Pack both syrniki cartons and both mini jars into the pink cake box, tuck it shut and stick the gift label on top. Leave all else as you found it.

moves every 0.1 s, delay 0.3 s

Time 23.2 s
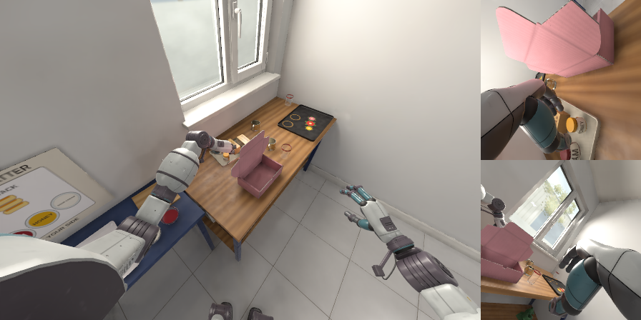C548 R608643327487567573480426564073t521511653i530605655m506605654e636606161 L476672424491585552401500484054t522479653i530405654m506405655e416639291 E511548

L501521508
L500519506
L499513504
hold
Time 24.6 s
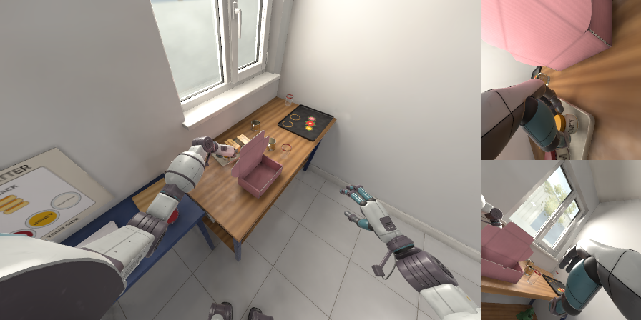C548 R607643327487567573480426564073t521511653i530605655m506605654e636606161 L478686430491585552401500484044t522474653i530410654m506411654e422639294 E511548

Li500504500m500504500
Lt500496500i500504500m500504500
Lt500501500i500504500m500499500
Li500504500
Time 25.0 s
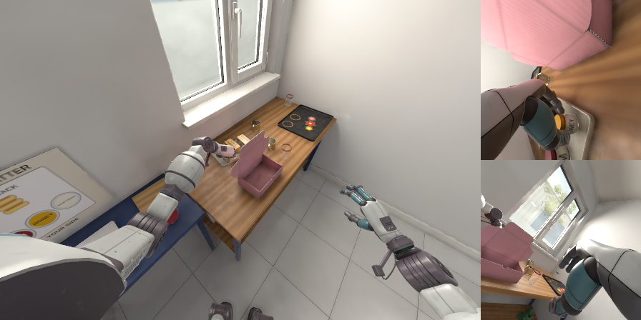C548 R607643327487567573480426564073t521511653i530605655m506605654e636606161 L478686430491585552401499484035t521471653i530415654m506416654e422639294 E511548

Li500504500
Lt500495499i500501500m500502500
Lt501489498i500502499m500504499
Lt501484497i500505498m500505499
Lt501487498i500507498
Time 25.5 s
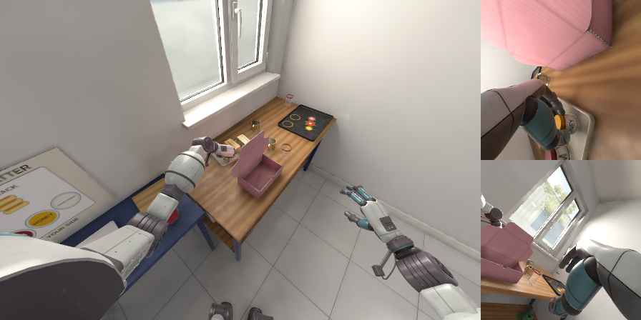C548 R607643327487567573480426564073t521511653i530605655m506605654e636606161 L478686430491585552401500484035t521472653i530419655m506415654e422639294 E511548

L500496500i500508498m500505499
L500489500
L500475500t500490498i500507498
L500461500t500493499i500504499m500504499
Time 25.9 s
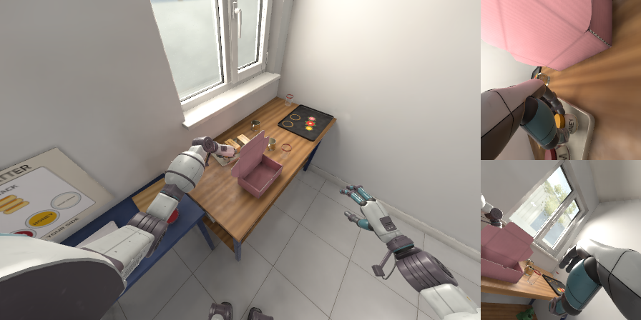C548 R607643327487567573480426564073t521511653i530605655m506605654e636606161 L478686430491585552401500484030t522468653i530418654m506416654e422639294 E511548

L502454500t500492498i500505499e497494507
L505453500499499500500t500490498m500505498
L512452499499496500500t501489497i499506498
L520450498500493500500i499507498m501506498
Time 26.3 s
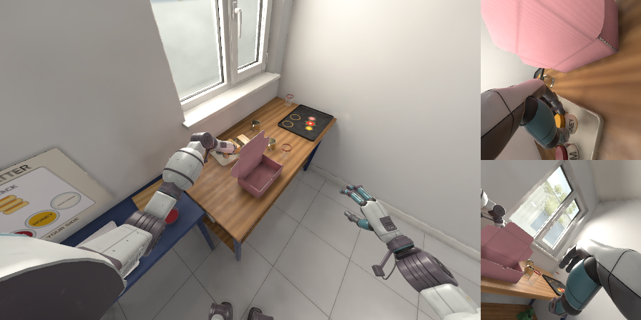C548 R608643327487567573480426564073t521511653i530605655m506605654e636606160 L478674430491584553401500484031t522469653i530419654m506416655e419638296 E511548

L526450494500492500500t501488497i500508498m501507498
L528449492500492500500t500488498e520498511
L527450490500492500500e522498511
L527452487500492500500e522497511
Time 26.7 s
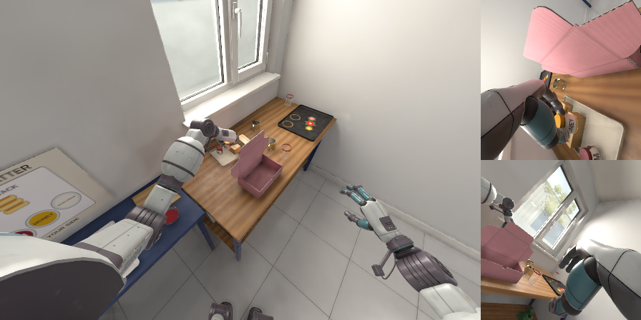C548 R608643327487567573480426564073t521511653i530605655m506605654e636606161 L484653429488585552403500478030t522468653i529419654m506417654e423636300 E511548

L527452485500492500500e522496512
L528453482500492500500e524495512
L528457478500492500500e524495511
L529457474500493500500e512490515
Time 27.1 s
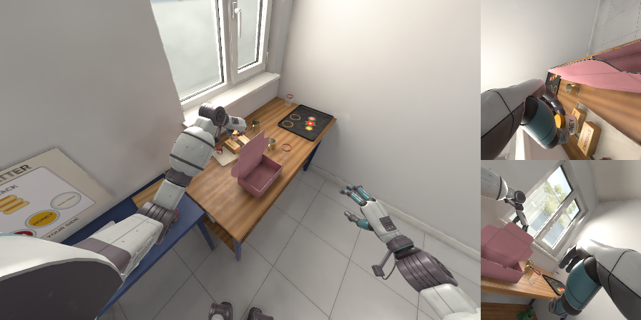C548 R607643327487567573480426564073t521511653i530605655m506605654e636606161 L495632424482585550406500466030t522469653i530420654m506417655e432634305 E511548

L529462469500493501500e508489515
L529467466500492501500e510490513
L530480461499492500500e506493509
L531493458499492500500e504497504
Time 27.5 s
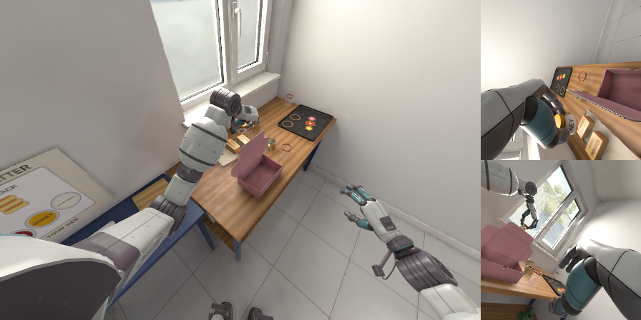C548 R607643327487567573480426564073t521511653i530605655m506605654e636606160 L507613414477585548410500456030t522469653i530420654m506417655e438631310 E511548

L528515461499492500500e497503497
L523532469500493500500e498511486
L516547480500493500500e501519477
L512552489499493500500
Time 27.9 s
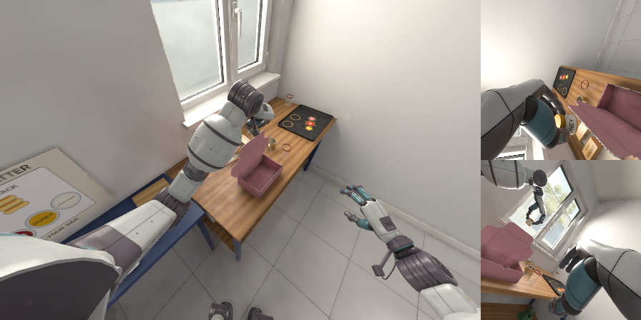C548 R607643327487567573480426564073t521511653i530605655m506605654e636606161 L520607397471585544416500445030t522469653i530420654m506417655e440630312 E511548

L509555496499492500500
L508555502500492500500
L506557506501493500500e492507488
L504556509501493500500e488502495
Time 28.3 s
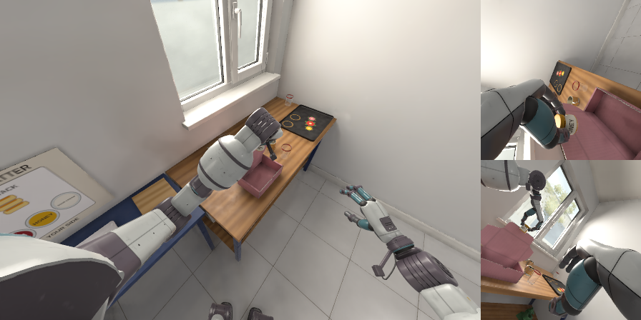C548 R607643327487567573480426564073t521511653i530605655m506605654e636606160 L526627389466585540423499436030t522469653i530420654m506417655e441638302 E511548

L501552511501493499500e496504493
L502548511500494499500e504507489
L502535508500496500500
L501519506
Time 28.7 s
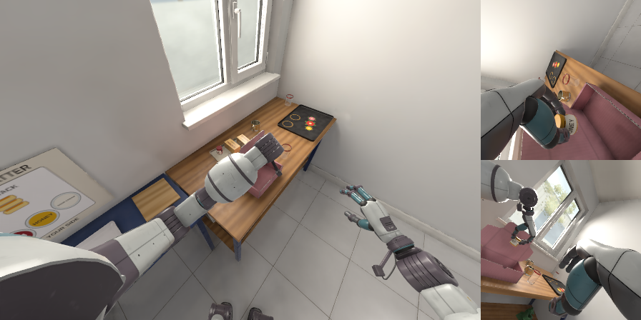C548 R607643327487567573480426564073t521511653i530605655m506605654e636606161 L528651392461585536431499428030t522469653i530420654m506417655e440641298 E511548

L500509503
L499504501500500499500
hold
hold
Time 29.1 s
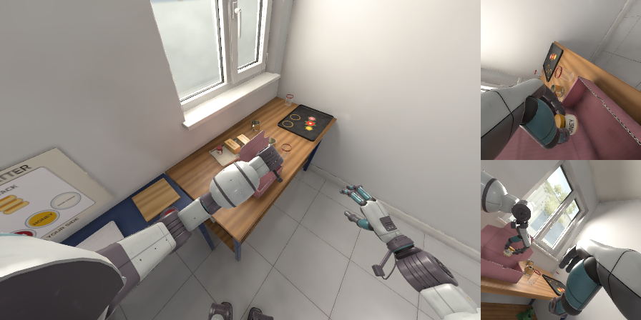C548 R607643327487567573480426564073t521511653i530605655m506605654e636606161 L529664395459585534435499424030t522469653i530420654m506417655e441642296 E511548

L496513506
L492527511
L490534511500499500500
L491532509
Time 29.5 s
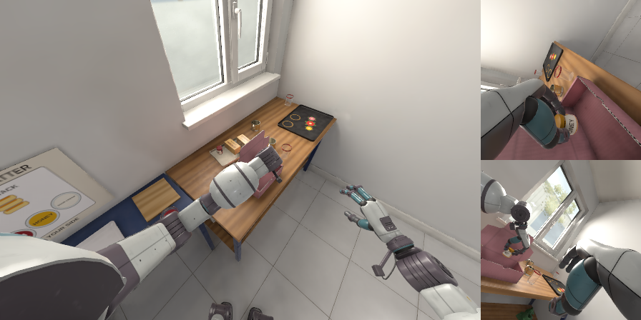C548 R608643327487567573480426564073t521511653i530605655m506605654e636606161 L529665396460585534435500424030t522469653i530420654m506417655e441642295 E511548

L494528505501500500500
L496525503
L498522502
L499519501
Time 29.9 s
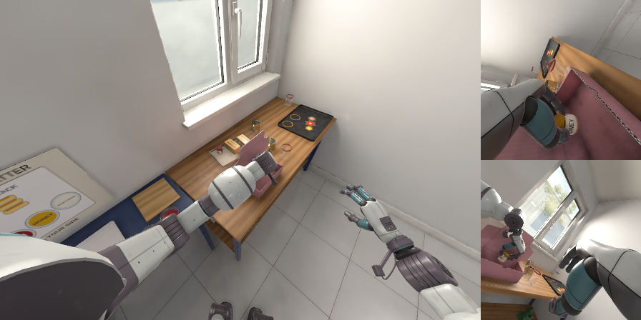C548 R608643327487567573480426564073t521511653i530605655m506605654e636606160 L525678400459585533436499423030t522469653i530420654m506417655e440643293 E511548

L500511500
L500504499t501487497i499506498
hold
L499503499
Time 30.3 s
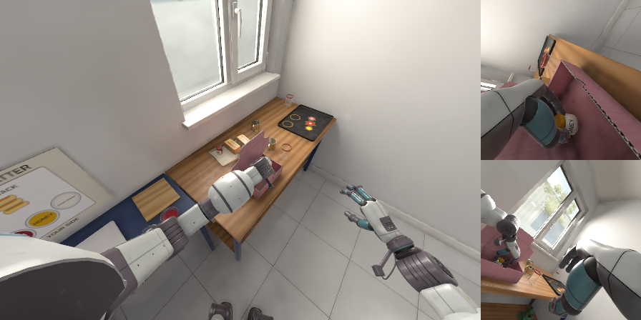C548 R607643327487567573480426564073t521511653i530605655m506605654e636606161 L524687401459585534436500423029t521468653i530420654m506417654e440644291 E511548

Lt501491498i500504499m500505498
Lt500497500i500502500m500502500
Lt500501500i501500500m500499500
Li500499500
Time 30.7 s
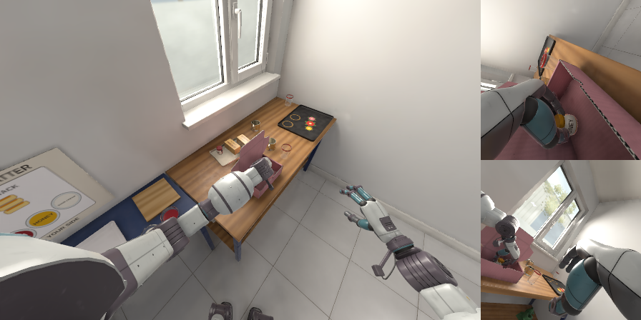C548 R608643327487567573480426564073t521511653i530605655m506605654e636606161 L524687401460585535436501423029t522468653i529420654m506417654e440644291 E511548

Lt500500499i500499500m500499500
Lt500500499i500499500m500499500
Lt500502500i500497500m500497500
Lt500506500i500491500m500493500
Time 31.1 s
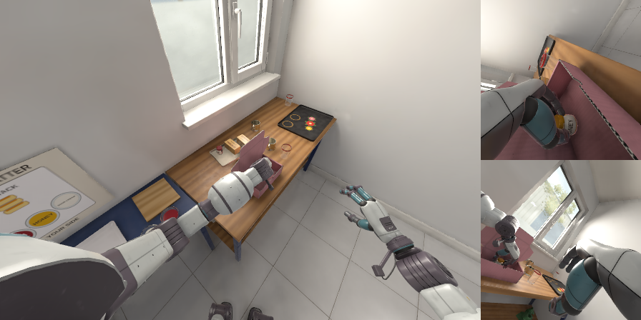C548 R607643327487567573480426564073t521511653i530605655m506605654e636606161 L524687401460585534436500423033t521471653i530419654m506416655e440645291 E511548

Lt500511501i500485501m500490500
Lt500508500i500489501
Lt500504500m500495500
hold
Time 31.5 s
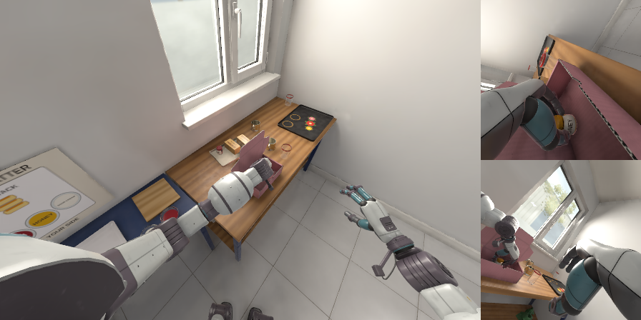C548 R607643327487567573480426564073t521511653i530605655m506605654e636606161 L524687401460585534436500423041t521474653i530413654m506412655e440644291 E511548

Lt500499500
hold
L500499500
hold
L500497500e498498504
L500485500
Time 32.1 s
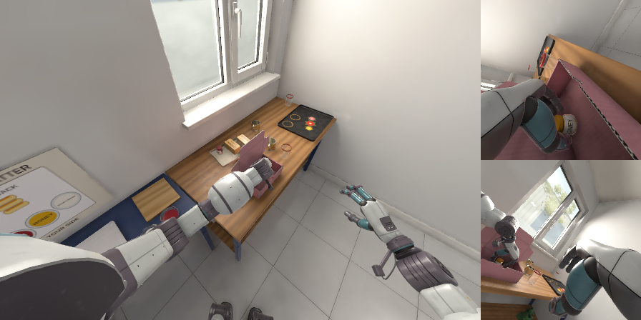C548 R607643327487567573480426564073t521511653i530605655m506605654e636606161 L524687401460585534436500423054t521479653i530405655m506405655e440644291 E511548

L501470500
L504459497
L507456493
L511452489499498500500e507493512
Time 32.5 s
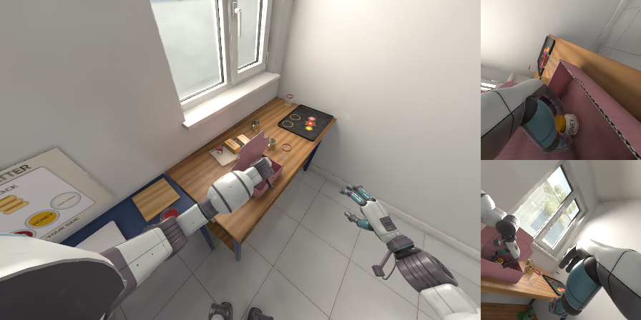C548 R607643327487567573480426564073t521511653i530605655m506605654e636606160 L524683400460585534436500424054t521479653i530405655m506405655e439643293 E511548

L512449487499497499500e502486523
L510446487499495498500e504485524
L507446488499494498500e509487521
L504444490498494498500e506481527
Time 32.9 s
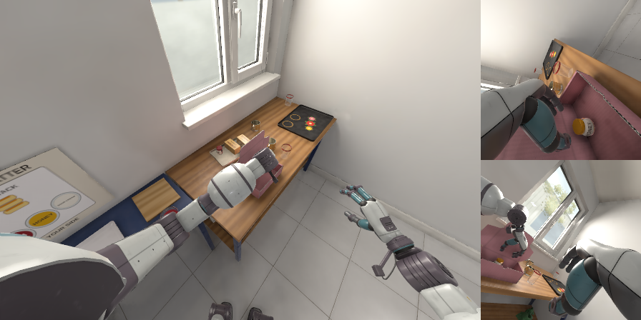C548 R607643327487567573480426564073t521511653i530605655m506605654e636606161 L527663397460585534437501423054t521479653i530405655m506405655e440640299 E511548

L499443492498493498500e505479528
L492443497498492498500e507482523
L486447502498492497500e508485519
L477451510499492497500
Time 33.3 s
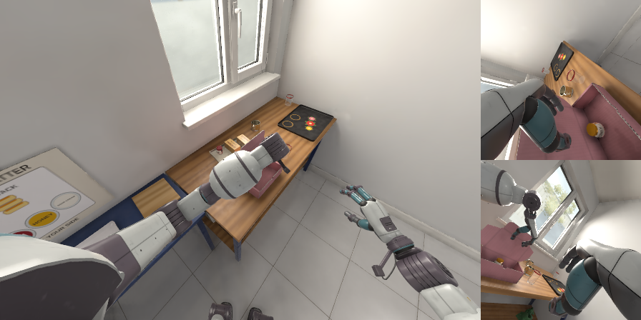C548 R607643327487567573480426564073t521511653i530605655m506605654e636606161 L530640392461587530443502418054t521479653i530405655m506405655e441633309 E511548

L468458517499492497500
L460472524498492497500e495493507
L455485530498491497500
L455501533499491497500
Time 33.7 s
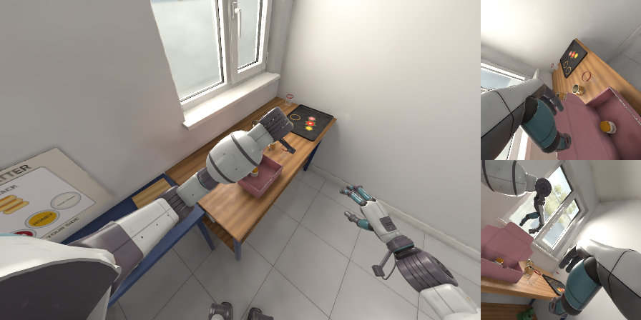C548 R607643327487567573480426564073t521511653i530605655m506605654e636606161 L522618394462589524452504412054t521479653i530405655m506405655e441627316 E511548

L457510535499491497500
L459521534499491496500
L462526534500491496500
L465532532500490496500
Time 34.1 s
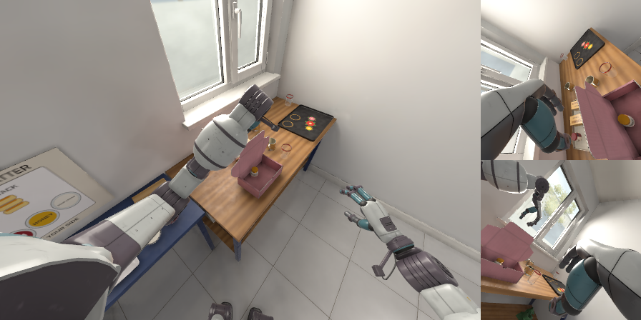C548 R607643327487567573480426564073t521511653i530605655m506605654e636606161 L504614406464592517464503407054t521479653i530405655m506405655e436626316 E511548

L468536531500490496500
L471540530500490496500
L473541530500489495500
L475543529500489495500
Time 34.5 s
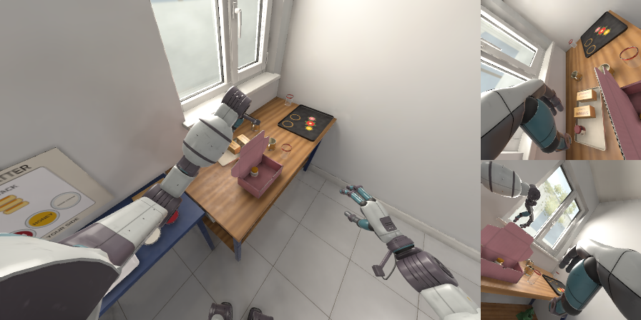C548 R608643327487567573480426564073t521511653i530605655m506605654e636606161 L488626420468594510478503403054t521479653i530405655m506405655e431628313 E511548

L477546527499489495500
L479548526499489495500
L481548525500489495500e505500501
L484545522500489496500
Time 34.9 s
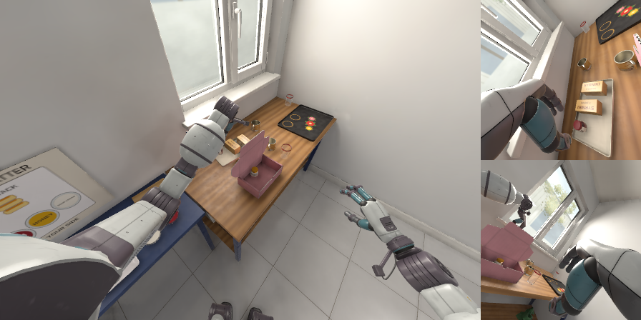C548 R607643327487567573480426564073t521511653i530605655m506605654e636606161 L476644432474596504494502400054t521479653i530405655m506405655e432629312 E511548

L486540519500490496500
L491528513501493497500
L496516507
L500506503501499500500
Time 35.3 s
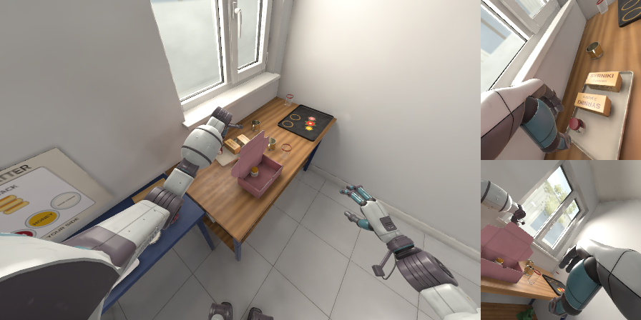C548 R608643327487567573480426564073t521511653i530605655m506605654e636606160 L469663441481598497511499401054t521479653i530405655m506405655e435628314 E511548

L500502501501499500500
L500500500
hold
L500502501
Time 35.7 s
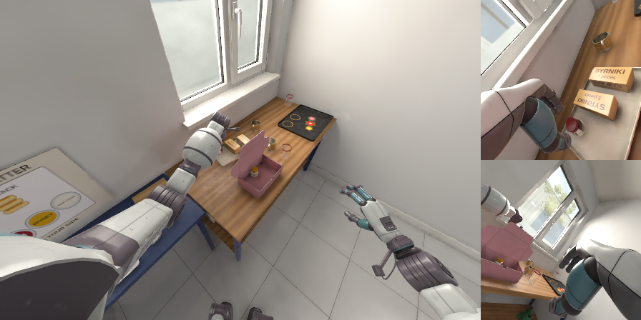C548 R607643327487567573480426564073t521511653i530605655m506605654e636606161 L467669444483598497516499401054t521479653i530405655m506405655e437628314 E511548

L500514505
L500527508
L500530507
L500525505
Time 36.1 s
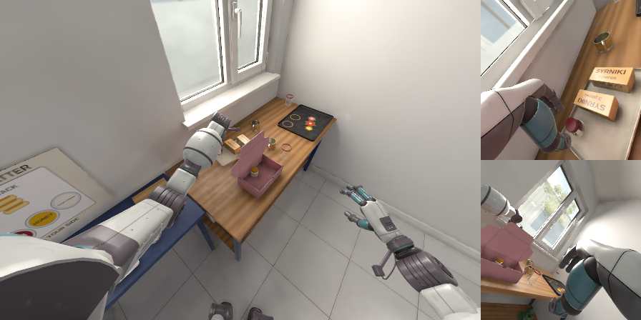C548 R608643327487567573480426564073t521511653i530605655m506605654e636606161 L467670445483598497516500401054t521479653i530405655m506405655e437628314 E511548

L500521502
L500519499
L500512499
hold
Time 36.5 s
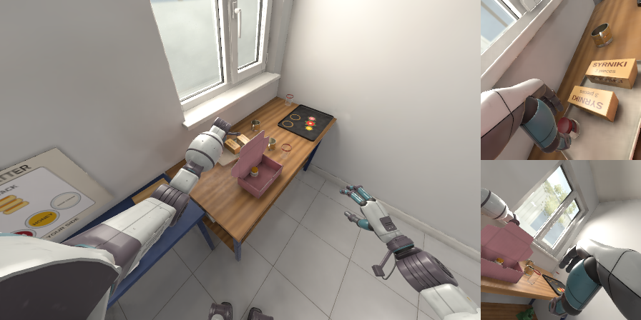C548 R607643327487567573480426564073t521511653i530605655m506605654e636606160 L466682447483598497516499401054t521479653i530405655m506405655e440627315 E511548

hold
hold
Lt500498500i500502500m500502500
Lt500495500i500505500m500505500
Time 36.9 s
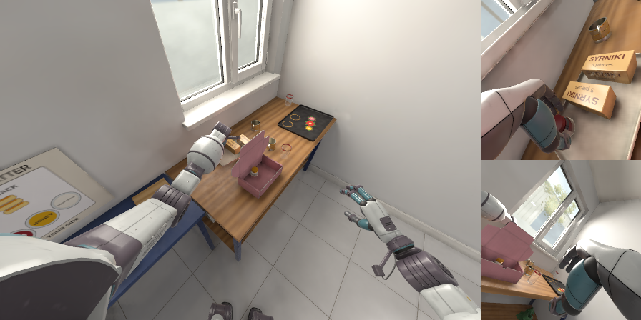C548 R607643327487567573480426564073t521511653i530605655m506605654e636606161 L466686447483598497516500401054t521479653i530405655m506405655e440628314 E511548

Li500505500m500505500
Lt500496500i500505500m500505500
Lt500496500i500505500m500505500
Lt500496500i500506500m500505500
Lt500496500i500506500m500505500
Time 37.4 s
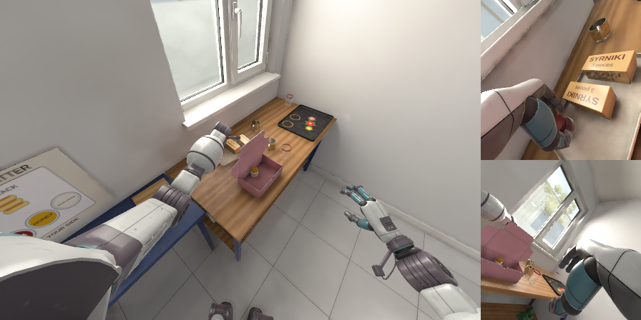C548 R607643327487567573480426564073t521511653i530605655m506605654e636606161 L466686447483598497516500401046t521475653i530409655m506409655e440628314 E511548

Lt500496500i500506500m500505500
Lt500496500i500506500m500505500
Lt500501500i500506500m500501500
Li500506500
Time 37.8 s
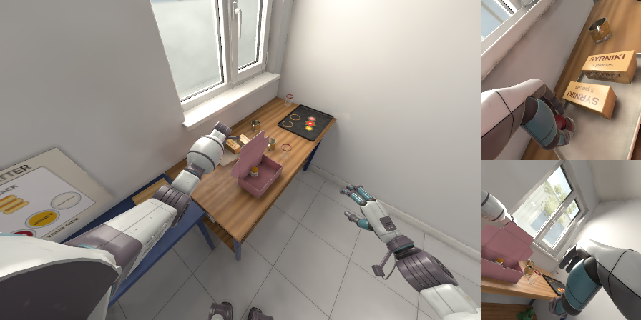C548 R607643327487567573480426564073t521511653i530605655m506605654e636606161 L466686447483598497516500401035t521471653i530416655m506415655e440628314 E511548

Lt500497499i500502499m500502499
Lt501490499i500503499m500504499
Lt501489498
L500499500t501489498i500504499
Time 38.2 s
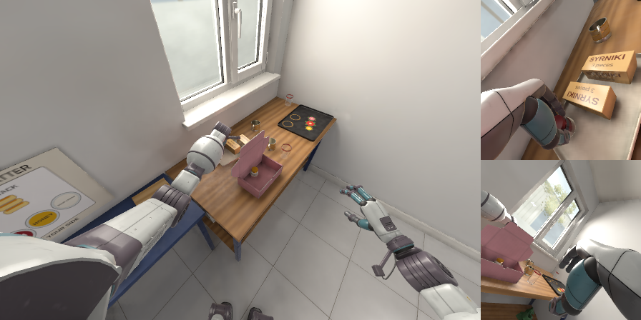C548 R607643327487567573480426564073t521511653i530605655m506605654e636606161 L466686447483598497516500401033t521472653i530422655m506417655e440628314 E511548

L500493500i500505498m500504498
L500485500
L500470500m501505498
L501459500
